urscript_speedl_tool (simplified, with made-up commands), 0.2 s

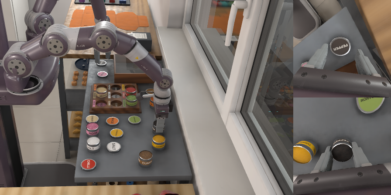R 104 856 1095, -1 100 1, -9 -1 100, 49. L -189 858 1666, 0 100 0, 64 0 77, 70. Base. Camera 893, 3 55 83, 100 -6 0

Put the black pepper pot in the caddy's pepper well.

right: speedl(in_tool([0.000, 0.002, -0.005, 0.01, 0.01, 0.00]), a=5)
right: rq_move(149)
left: speedl(in_tool([0.000, 0.000, 0.000, 0.00, 0.00, 0.00]), a=5)
left: rq_move(65)
set_base([0.000, 0.000, 0.00])
